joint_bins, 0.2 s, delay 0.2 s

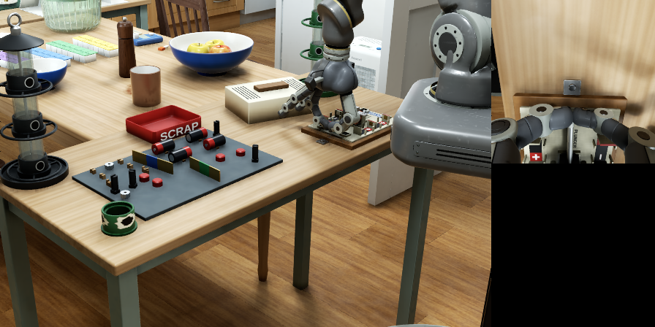R joints 36 24 1 136 -5 19 -17, 367 -217 788, 4 -2 -100, 92 -40 5, 0, tips 0 -12 158, 30 122 159, 0 8 160, -30 122 159. Torso joints 701. Base. Camera -20 1280 1403, 34 -84 -42, -93 -37 1

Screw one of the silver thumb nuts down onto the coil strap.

131 128 128 127 128 128 125 0 128 129 128 128 125 131 128 128 128 128 126 129 128 128 128 128
